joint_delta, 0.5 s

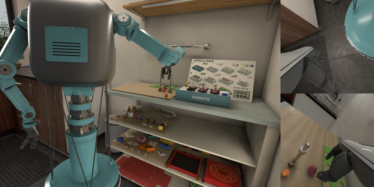R joints -24 50 50 91 89 -82 -60, 303 -574 872, 0 0 -100, 85 53 0, 28, tips 15 17 125, 15 77 126, 6 43 74. L joints -17 27 -38 58 -10 -26 49, 28 340 444, -54 17 -83, -84 -1 54, 96, tips 15 12 123, 21 -106 124, 4 -106 125. Torso joints 293. Base. Camera -840 -263 1007, 97 -9 -23, -9 -100 4

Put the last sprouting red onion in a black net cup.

R516489467477494522472499t500500500i500500500m500500500 L500500500500499500500500 B500500500
